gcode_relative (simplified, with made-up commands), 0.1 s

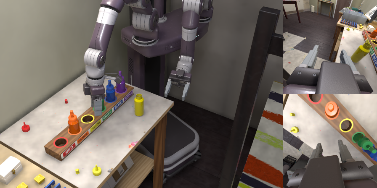R 261 -603 148, 3 -9 -100, -94 34 -6, 50. L 347 -253 96, 52 -81 -26, -84 -54 0, 68. Base. Camera 1146 -1083 997, -61 49 -62, 63 78 0

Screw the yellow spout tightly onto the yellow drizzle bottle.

T1 G91 G1 X18.6 Y-12.9 Z-8.9 A-1.6 B0.3 C7.0 S50.0
